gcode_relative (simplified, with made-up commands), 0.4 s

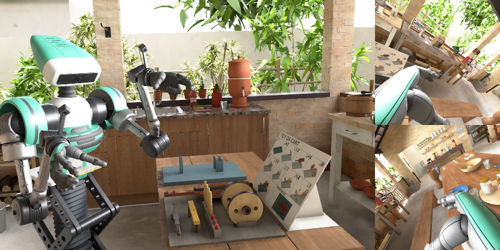R 523 -327 351, 91 23 -34, 27 -96 8, 96, tips 15 -12 123, 21 106 124, 4 106 125, -13 107 122, -28 104 102. L 531 33 525, 65 -71 -27, -73 -68 2, 96, tips 15 12 123, 24 -103 125, 6 -105 125, -10 -40 68, -22 -39 60. Base. Camera 1150 -837 603, -54 82 -19, 84 54 -4

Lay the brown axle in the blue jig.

T2 G91 G1 X-3.4 Y13.1 Z-56.7 A2.0 B1.4 C0.2 S63.8
T2 M100 (thumb) 0.0 -17.0 0.7
T2 M100 (index) -0.1 15.9 0.3
T2 M100 (middle) 0.0 16.2 0.0
